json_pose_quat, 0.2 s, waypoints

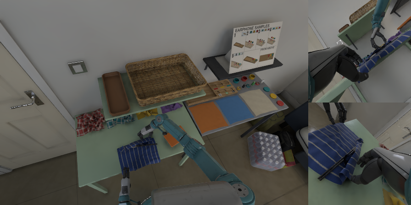R 581 -36 26, -1 3 -100, 7 100 3, 43, tips 15 18 124, 21 76 125, 4 76 125. L 382 148 5, 76 -20 -61, -61 10 -79, 41, tips 16 -19 124, 21 -74 125, 4 -75 125. Base. Camera 156 110 1095, 53 -23 -81, -32 -95 6
{"right": {"position": [0.581, -0.036, 0.026], "rotation": [0.004, -0.033, -0.999, -0.013], "gripper": 0.043, "thumb": [0.015, 0.018, 0.124], "index": [0.021, 0.076, 0.125], "middle": [0.004, 0.076, 0.125]}, "left": {"position": [0.382, 0.148, 0.005], "rotation": [0.258, -0.568, 0.695, -0.356], "gripper": 0.041, "thumb": [0.016, -0.019, 0.124], "index": [0.021, -0.074, 0.125], "middle": [0.004, -0.075, 0.125]}, "base": [0.000, 0.000, 0.000]}

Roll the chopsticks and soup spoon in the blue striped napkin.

{"right": {"position": [0.579, -0.035, 0.018], "middle": [0.004, 0.075, 0.125]}, "left": {"index": [0.021, -0.075, 0.125], "middle": [0.004, -0.074, 0.125]}}
